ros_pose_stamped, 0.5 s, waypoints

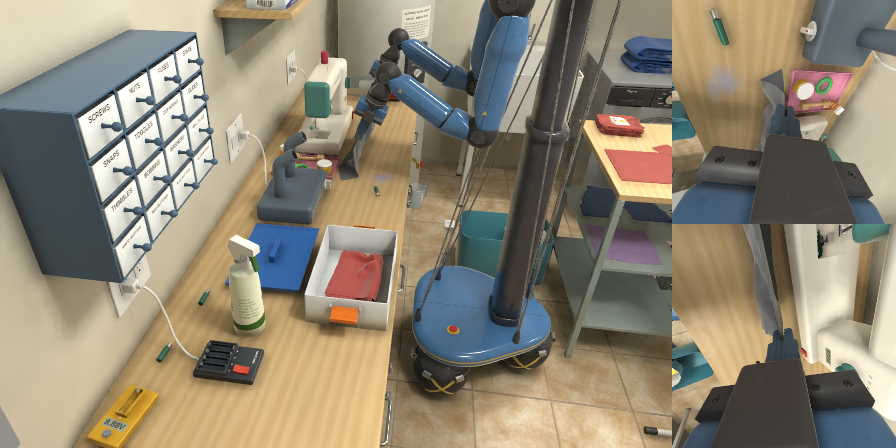R 473 -237 172, 37 10 -92, 93 0 38, 3. L 472 119 171, 38 -9 -92, 92 0 38, 2. Base. Camera 253 1697 884, 15 -82 -55, -98 -18 0
right_pose: {position: {x: 0.4735, y: -0.2373, z: 0.1724}, orientation: {x: 0.685, y: 0.701, z: 0.168, w: 0.102}}
right_gripper: {position: 0.0031}
left_pose: {position: {x: 0.4715, y: 0.1194, z: 0.1715}, orientation: {x: 0.698, y: 0.688, z: 0.105, w: 0.169}}
left_gripper: {position: 0.0019}
base: {forward: 0.0000, left: 0.0000, turn_left: 0.000}

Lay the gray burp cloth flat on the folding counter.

right_pose: {position: {x: 0.3870, y: -0.2382, z: 0.0646}, orientation: {x: 0.689, y: 0.701, z: 0.155, w: 0.095}}
right_gripper: {position: 0.0000}
left_pose: {position: {x: 0.3851, y: 0.1197, z: 0.0641}, orientation: {x: 0.699, y: 0.692, z: 0.095, w: 0.154}}
left_gripper: {position: 0.0004}
